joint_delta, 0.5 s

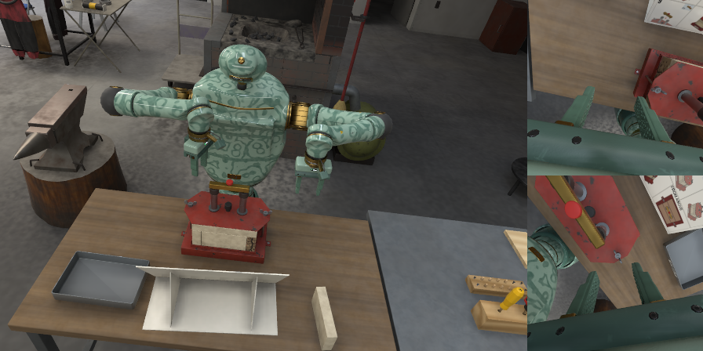R joints 124 30 -89 109 154 -118 48, 413 -97 354, 0 0 -100, 95 -31 0, 48. L joints 132 58 -104 115 150 -117 96, 428 269 323, 0 1 -100, 1 -100 -1, 58. Torso joints 283. Base. Camera 1342 89 1108, -78 2 -63, -6 99 10

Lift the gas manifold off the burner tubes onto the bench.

R458378536439474496399500 L500500500500500500500500 B500500500
